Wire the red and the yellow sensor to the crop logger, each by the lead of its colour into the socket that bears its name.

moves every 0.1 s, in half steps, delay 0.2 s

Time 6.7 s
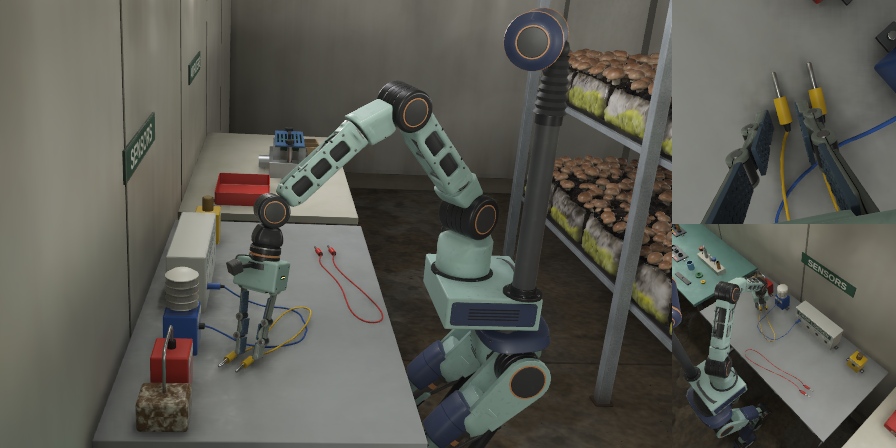C519 R468694605490597476409500541028e539575653

R501510502
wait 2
R500504500500500500490
R500504500500500500490
R500504500500500500490
R500504500500500500476
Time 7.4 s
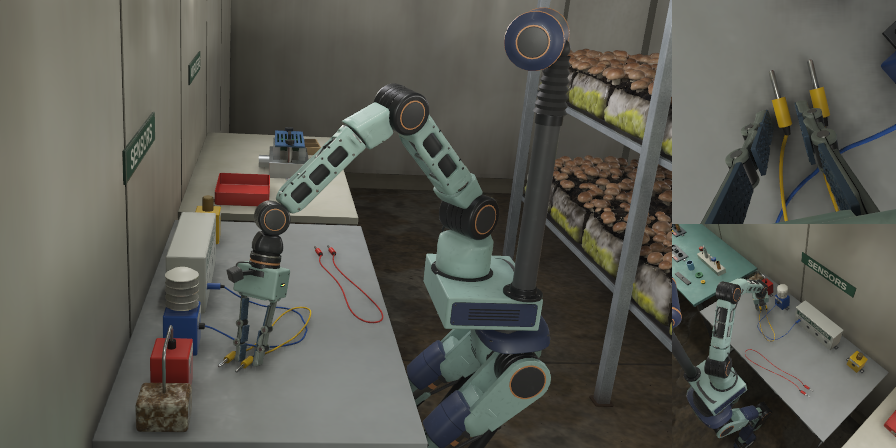C519 R468696605489596476409500541027e538575653

hold
hold
hold
hold
hold
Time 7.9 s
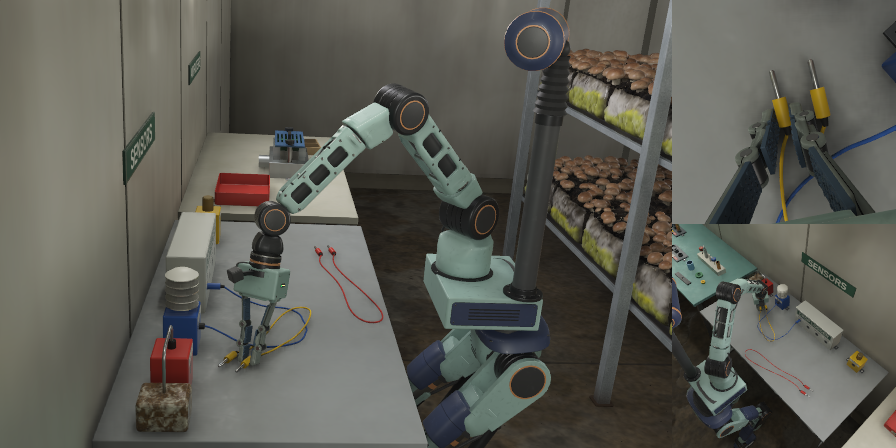C519 R468697605489596476409500541014e538575653

hold
R500490500502500499500
R501476502502502499500
R501450504500506500500
R503434510500508500500
R512426534500512500500e547460521
